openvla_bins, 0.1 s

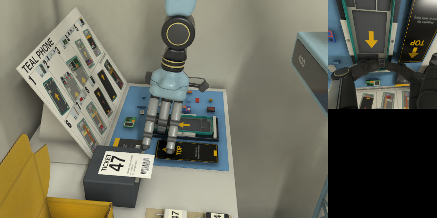R -4 46 1002, -15 87 48, -10 47 -88, 13, tips 0 -19 158, 30 122 159, 0 17 160, -30 122 159. Camera 618, 2 -83 -55

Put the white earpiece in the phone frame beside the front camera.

128 124 125 128 132 131 21 128 128 128 128 128 127 128 128 128 128 128 128
